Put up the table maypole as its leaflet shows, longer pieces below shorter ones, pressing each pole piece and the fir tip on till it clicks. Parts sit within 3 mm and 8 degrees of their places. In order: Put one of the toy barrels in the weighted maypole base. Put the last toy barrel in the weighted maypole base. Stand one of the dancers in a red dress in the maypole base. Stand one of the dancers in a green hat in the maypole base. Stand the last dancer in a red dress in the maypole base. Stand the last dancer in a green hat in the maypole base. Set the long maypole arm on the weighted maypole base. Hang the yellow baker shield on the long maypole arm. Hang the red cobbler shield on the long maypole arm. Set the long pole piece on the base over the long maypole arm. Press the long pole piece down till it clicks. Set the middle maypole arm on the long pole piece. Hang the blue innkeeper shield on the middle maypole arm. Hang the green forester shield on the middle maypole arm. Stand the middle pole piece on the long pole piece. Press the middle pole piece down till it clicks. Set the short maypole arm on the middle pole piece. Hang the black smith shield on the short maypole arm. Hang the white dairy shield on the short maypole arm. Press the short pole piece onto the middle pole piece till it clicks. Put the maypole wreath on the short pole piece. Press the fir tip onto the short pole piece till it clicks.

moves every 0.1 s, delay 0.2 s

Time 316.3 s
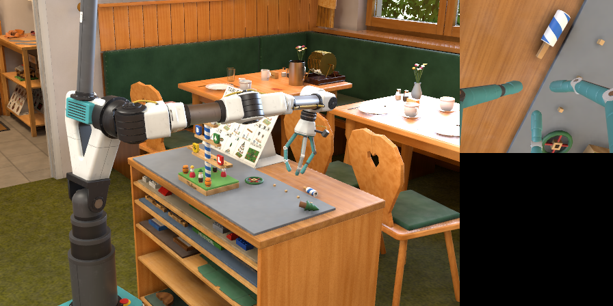C519 R562701788481598490415479452042t500472700i524513699m476514699e511623731

hold
R497498498
R496497498
hold
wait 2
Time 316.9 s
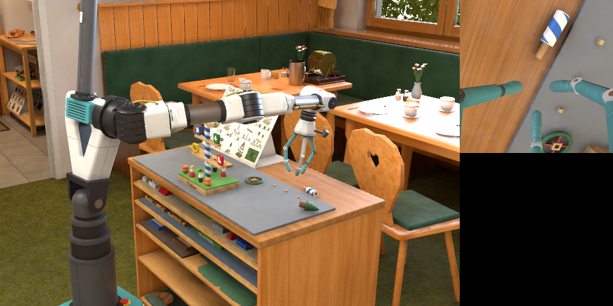C519 R561701787482598490415479452042t500472700i524513699m476514699e511623730

hold
B500497500
B498487501
B496472502
B494458502
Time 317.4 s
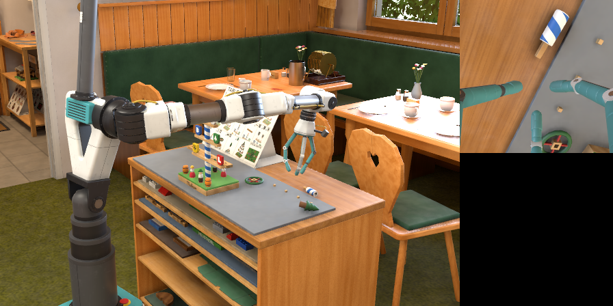C519 R561701787482598490415479452042t500472700i524513699m476514699e513623728

B493452502
B493455503
B495467502
B497485501
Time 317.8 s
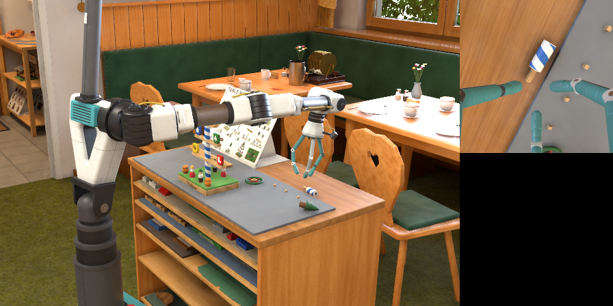C519 R572701773482598490415479452042t500472700i524513699m476514699e524623714

hold
hold
hold
hold
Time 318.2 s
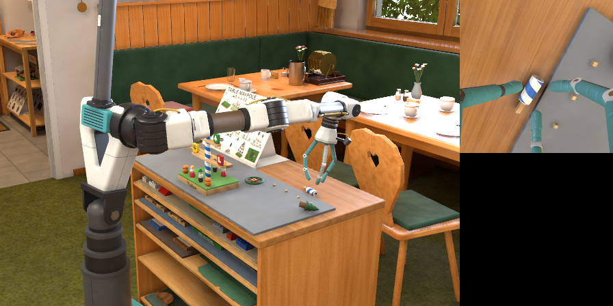C519 R576702768481598490415479451042t500472700i524513699m476514699e526622712

R501501494
hold
hold
hold
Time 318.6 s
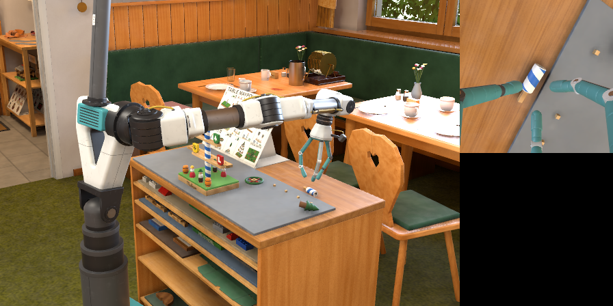C519 R575701769482598490415479451042t500472700i524513699m476514699e526622711

hold
R495509500
R493520499500501499500
R492527498
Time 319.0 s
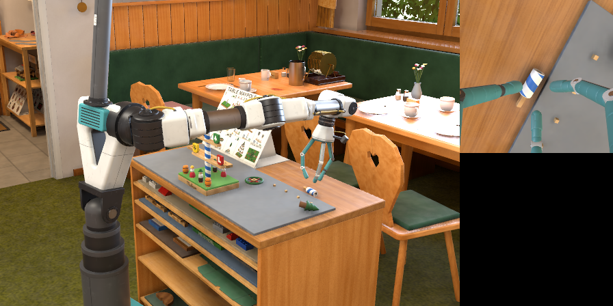C519 R576701769482598490415479451042t500472700i524513699m476514699e527623711

R493526498
R494520498
R494516498
R496510498
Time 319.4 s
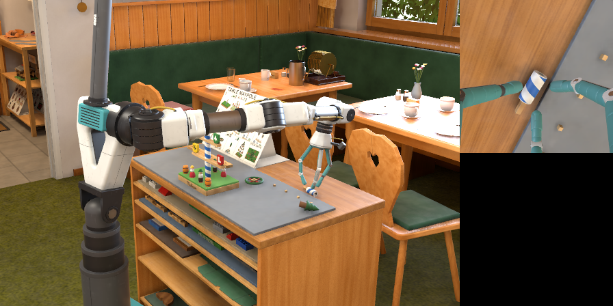C519 R574710769482598490415479452042t500472700i524513699m476514699e527626709

hold
hold
hold
hold
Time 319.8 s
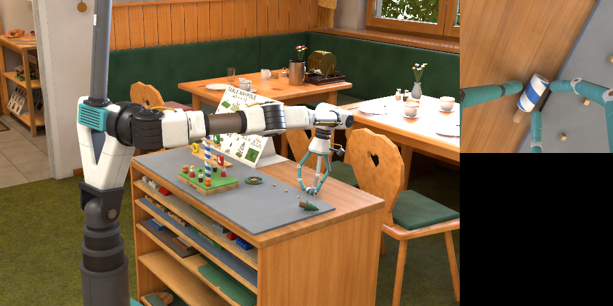C519 R573713768482598490415480452042t500472700i524513699m476514699e528627708

hold
hold
hold
R499498499
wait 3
Rt500503500i498499500m502498500
Rt500508500i493496500m507496500
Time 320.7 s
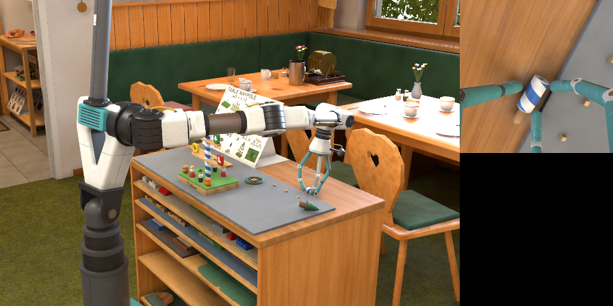C519 R574713768482598490415480452042t500472700i524513699m476514699e528627708

R498499499t500501500i498499500m502499500
Rt500505498i493496498m507496498
Rt500510497i488493496m512493496
Rt500511497i487493496m513492496
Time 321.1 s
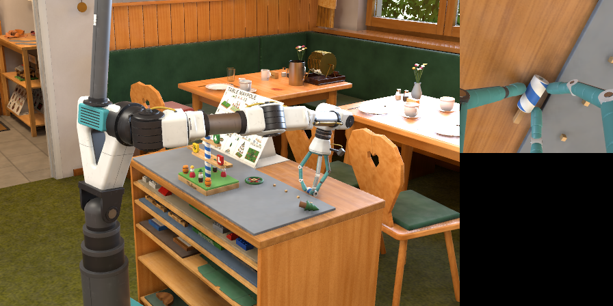C519 R574713768482598490415480452032t500477699i519511699m481511699e528627708

hold
Rt500508498
hold
hold
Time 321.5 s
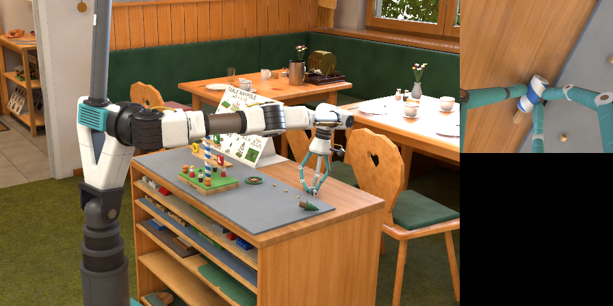C519 R574713768482598490415480452017t500480698i509509697m490509697e528627708

R497489499500498500500
R494480498501494499500
R485475493504484498500
R473477487507474498500
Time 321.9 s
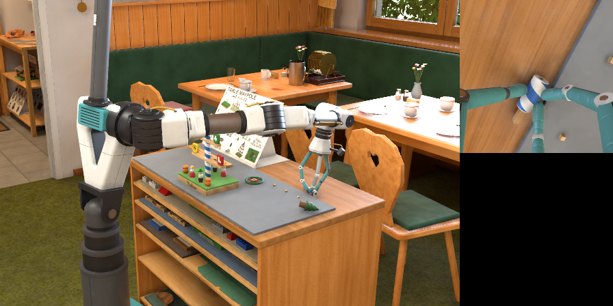C519 R574711768482598490416480450017t500480698i508509696m491508697e528626707

R462482481509463497500
R452487477510454496500
R447493475510449495500
R445500475509448494500e502490439
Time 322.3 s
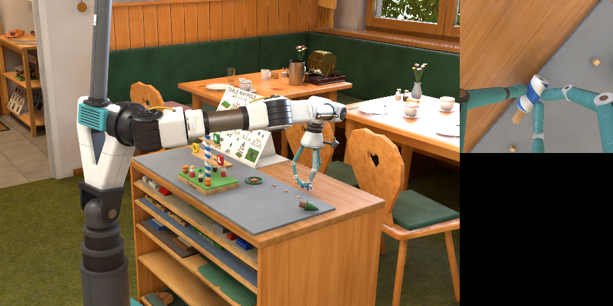C519 R564706763489599493439488422016t500480698i508509696m491508697e532617689

R453507479507454494500
R466514486505465496500
R480515492503478498500
R490513496
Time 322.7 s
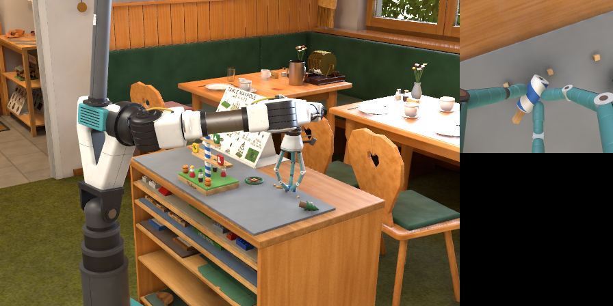C519 R550707756499600499486499401016t500480698i508509696m491508697e533614672

R496507498
hold
R498500500
hold
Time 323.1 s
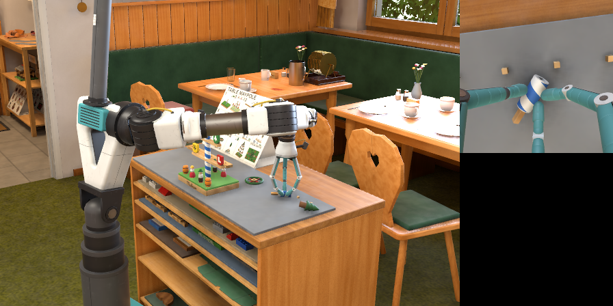C519 R548711755500600500496500400016t500480698i508509696m491508697e533616670

Ri499495499m502494499
hold
hold
hold
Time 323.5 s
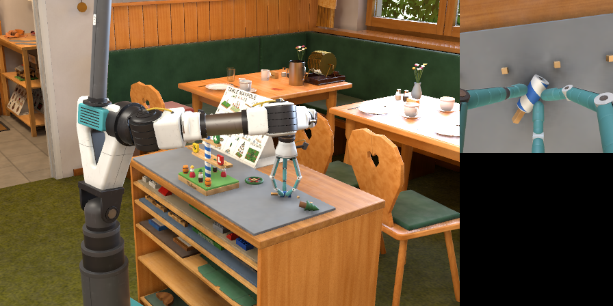C519 R548711755499600500496500400016t500480698i508509696m491508697e533616670

hold
R499499501
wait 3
Rt500504499i499497500m501497499
Rt500499500i500499500m500499500
Ri501500500m499500500
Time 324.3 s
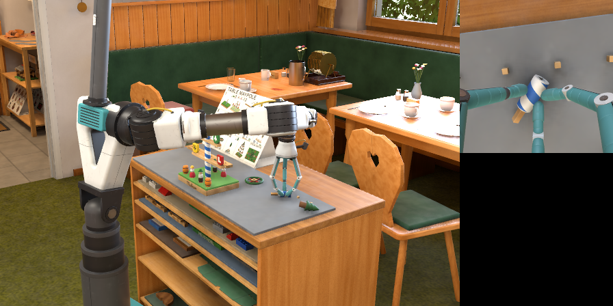C519 R548711756499600500496500400017t500480698i508509696m491508697e533616670

Rt500498500i502501500m498501500
Rt500498500i503501500m498501500
Rt500497500i504502500m497502500
Rt500495500i510504501m491504501
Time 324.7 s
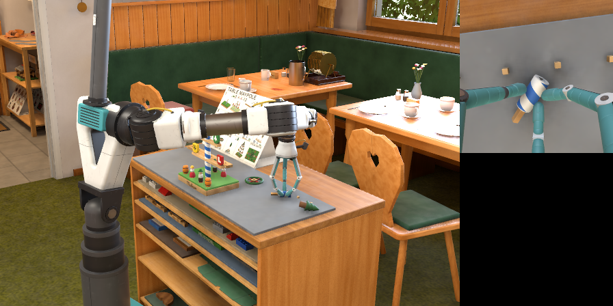C519 R548711756499600500496500400021t500478698i510510697m489509697e533616670

Rt500496501i510503502m490504502
Rt500498501i509502502m491502502
Ri505501502m495501501
hold
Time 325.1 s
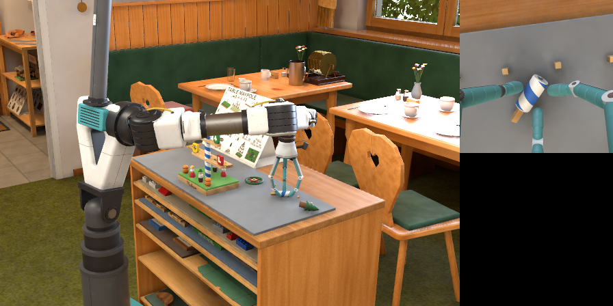C519 R548711756499600500496500400038t500473699i520513698m479513699e533616670

hold
R499488500t500501500i499499500m501499500
R498479500500502498500t500505499i494495499m507496499
R497476500500512493500t500502500i499498500m501499500
R495481500501525487500t500503499i497498499m503498499
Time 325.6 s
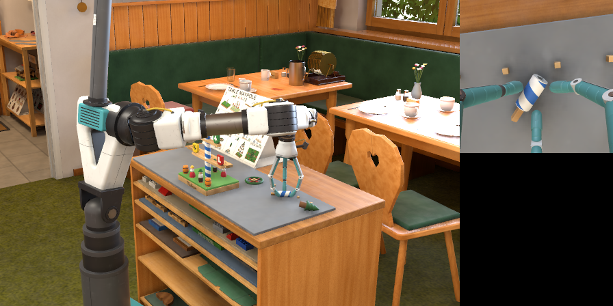C519 R548709756500600500495500400037t500475699i521513699m479512699e532615670

R493487501502536482500t500499501i502501501m498501501
R492490501505542479500e497481508
R490491502508544477500e497481512
R489492502511545477500
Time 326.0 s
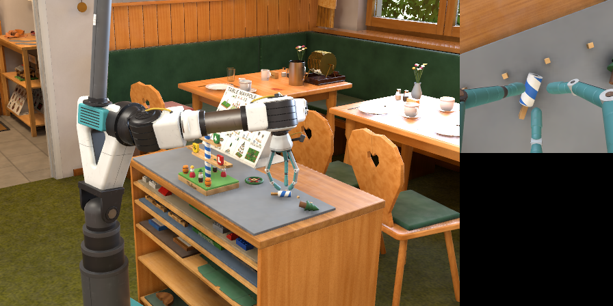C519 R548704756517599499463506407035t500476700i521512700m479512699e532610670

R488494502514544477500
R488495503516544476500
R487496503519542476500
R487498504522541476500
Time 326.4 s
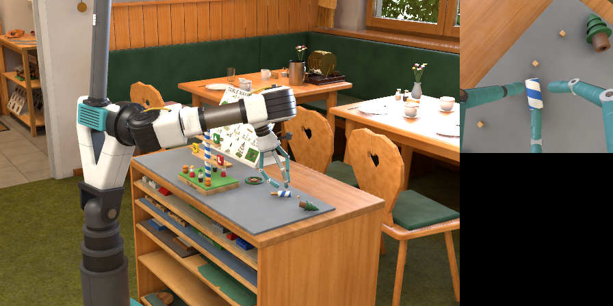C519 R546701756541591498428531438036t500475700i521512700m479512700e531605675

R487500504524538477500
R489503504524534478500e498506536
R492505503520526482500
R495506501515518487500
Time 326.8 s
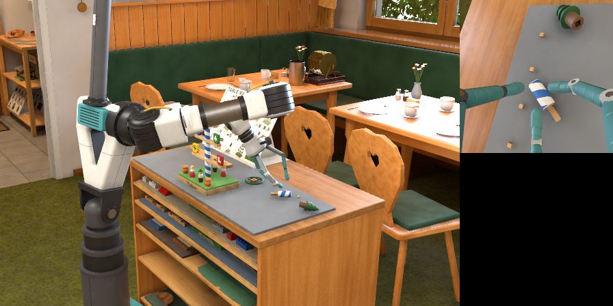C519 R544701757563578496423561483036t500475700i521512700m479512700e530606686

R497504500509510492500
hold
R499500500502502499500
hold
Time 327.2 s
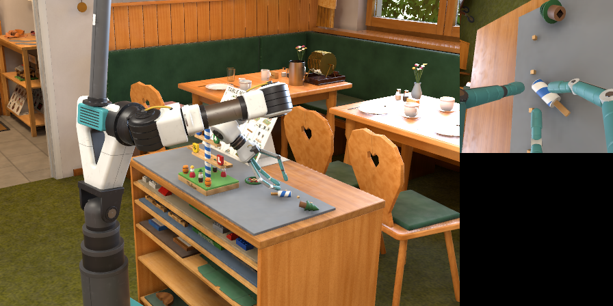C519 R543702757571571496429571504036t500475700i521512700m479512700e530608692

hold
hold
R500509501
R502518501500501500500
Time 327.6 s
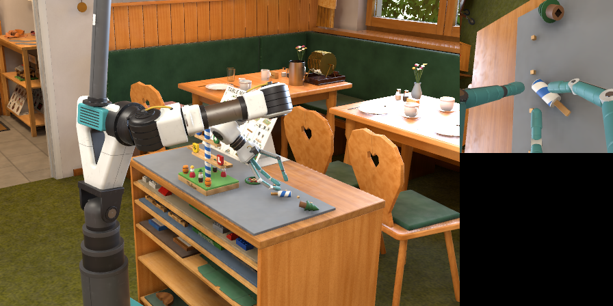C519 R544702758570571496429571505036t500475700i521512700m479512700e530608692

R503524501
R504522500
R502514500
hold
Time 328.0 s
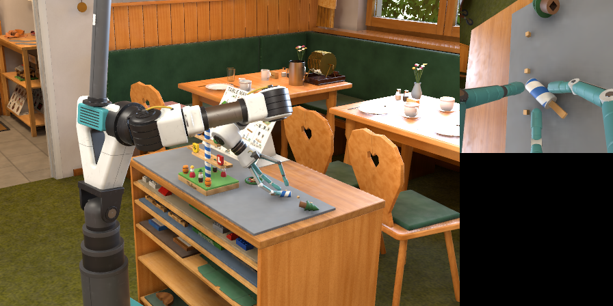C519 R545709758570571495429571505036t500475700i521512700m479512700e530612694

R500502500
hold
hold
hold
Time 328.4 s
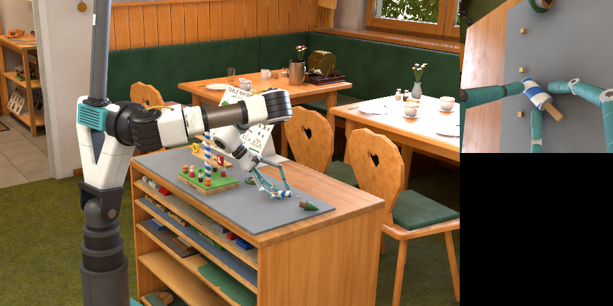C519 R545711758570571495429571505036t500475700i521512700m479512700e531613694

hold
Ri487493496m513493496
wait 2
Ri493499498m507498498
Rm507499498
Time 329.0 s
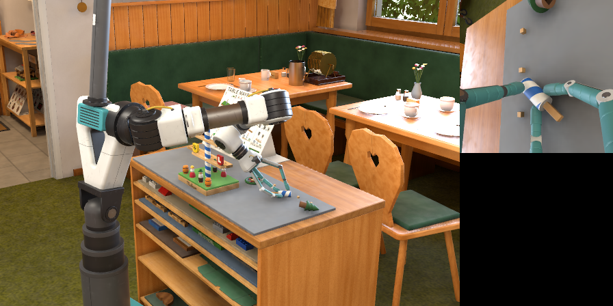C519 R545711758570571495429570505026t500475700i515506698m485507698e531613694

hold
hold
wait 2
R498497500505502503500
R499495500511503506500
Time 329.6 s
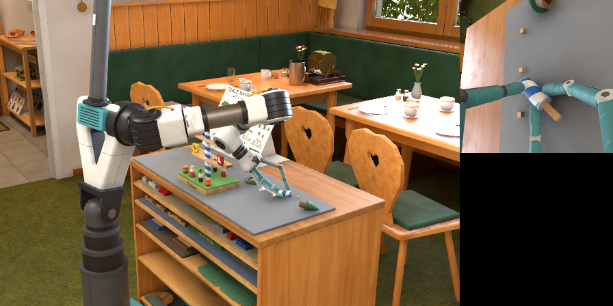C519 R545711758570571495429571505026t500475700i515506698m485507698e531613694

R499493500519506512500e506501454
R499492499525508516500e506502438
R499491499528510521500e503507428
R500490500530512524500e500512421
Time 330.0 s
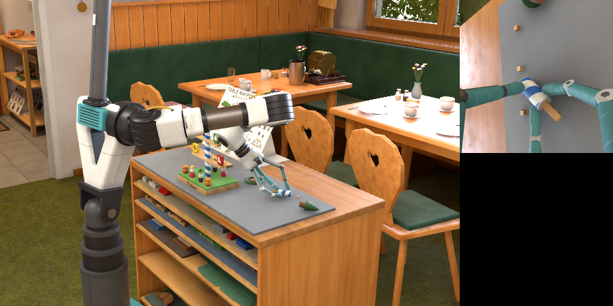C519 R545710758562578504423560521026t500475700i515507698m485507698e532613683

R500490500530513527500e495516423
R500490500529514529500e491518428
R501490501527514531500e488519435
R501491501525515532500e487519444
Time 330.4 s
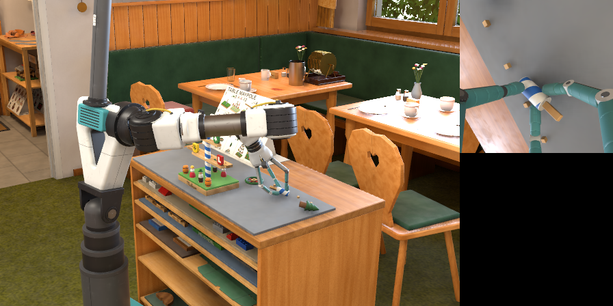C519 R543709759540589524415525547026t500475700i515506698m485507698e531617659

R502491501523515534500
R502492501521515535500
R503492502519514537500
R503492502516514537500
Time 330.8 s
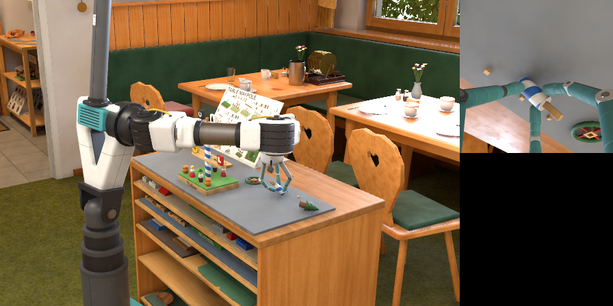C519 R542707761511589543424479562026t500475700i515506698m485507698e528623643

R503493502514513537500
R503493502511512536500
R501495502509509531500
R501495502506507524500
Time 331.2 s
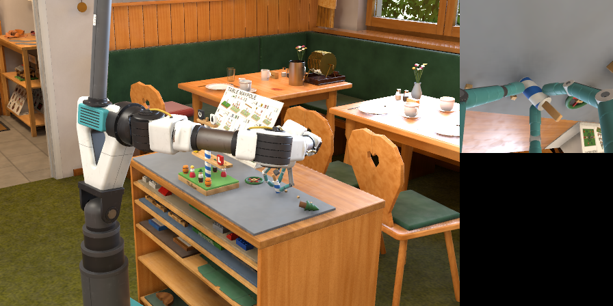C519 R541704762483580557451443566026t500475700i515507698m485507698e526629637

R499497502504504515500
hold
R498498501
hold
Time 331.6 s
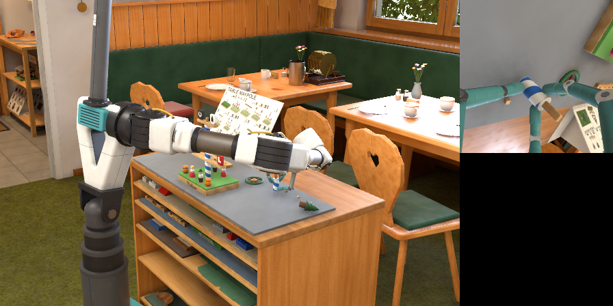C519 R541703763470572563469430565026t500475700i515506698m485507698e526632638

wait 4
R497499500
hold
hold
hold
